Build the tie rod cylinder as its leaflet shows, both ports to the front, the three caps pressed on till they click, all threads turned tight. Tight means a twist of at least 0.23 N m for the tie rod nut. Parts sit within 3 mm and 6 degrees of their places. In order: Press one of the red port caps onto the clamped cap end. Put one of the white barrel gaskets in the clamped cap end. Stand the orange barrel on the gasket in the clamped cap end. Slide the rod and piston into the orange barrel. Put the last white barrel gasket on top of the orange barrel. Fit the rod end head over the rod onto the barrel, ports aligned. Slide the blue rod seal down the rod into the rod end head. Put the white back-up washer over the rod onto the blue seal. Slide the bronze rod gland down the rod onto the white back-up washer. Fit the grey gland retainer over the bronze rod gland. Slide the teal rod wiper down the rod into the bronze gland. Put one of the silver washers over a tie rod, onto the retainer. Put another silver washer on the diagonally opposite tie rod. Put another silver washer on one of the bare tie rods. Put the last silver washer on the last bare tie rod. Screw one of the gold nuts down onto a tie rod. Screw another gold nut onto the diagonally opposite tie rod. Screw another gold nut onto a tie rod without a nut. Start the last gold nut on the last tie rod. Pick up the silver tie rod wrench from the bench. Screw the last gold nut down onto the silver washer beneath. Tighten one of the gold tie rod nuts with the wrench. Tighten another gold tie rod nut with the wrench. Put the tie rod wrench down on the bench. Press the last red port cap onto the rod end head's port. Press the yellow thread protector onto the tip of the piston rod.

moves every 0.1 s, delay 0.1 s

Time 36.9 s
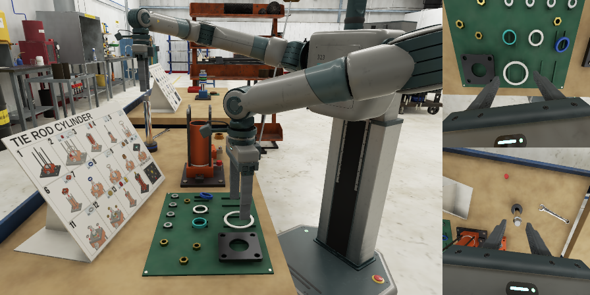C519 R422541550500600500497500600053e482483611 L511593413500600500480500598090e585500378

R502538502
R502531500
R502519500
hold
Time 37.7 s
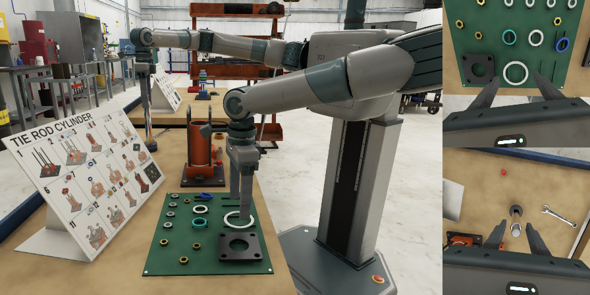C519 R422555551500600500497500600053e481489613 L511593413500600500480500598090e585500378

R501498499500500500460
R501498499500500500460
R502498500500500500490
R502498500500500500490
R502498500500500500490
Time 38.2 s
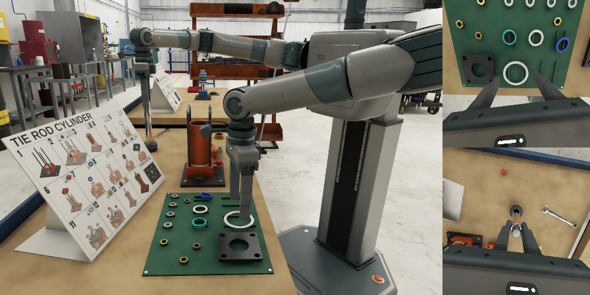C519 R422555551500600500497500600028e481489613 L511593413500600500480500598090e585500378

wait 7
R502498501
hold
hold
R503488500
R504478498e500490495
R509462492e500483492
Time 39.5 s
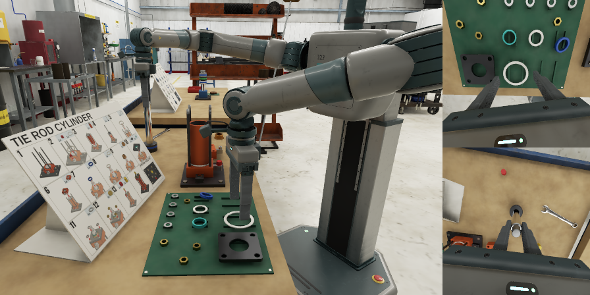C519 R422555551500600500497500600028e481489613 L511593413500600500480500598090e585500378

R515446483e500475488
R525437473499500502500
R533431466
R537432461
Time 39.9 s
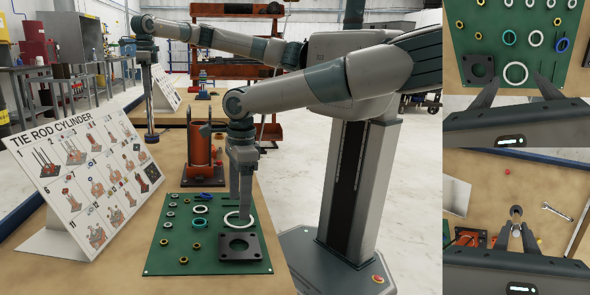C519 R428539545501600501497499600028e482481610 L511593413500600500480500598090e585500378

R539434460
R540437459
R540438459e501469473
R541437458e502467469
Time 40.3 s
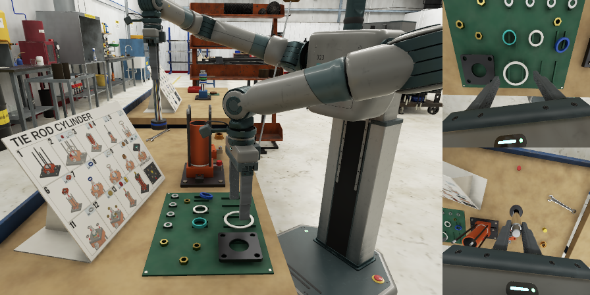C519 R440521532501600500497500600028e482472604 L511593413500600500480500598090e585500378

R541438458e504465467
R541438458e506463465
R541439458e511456464
R542441456e514455462
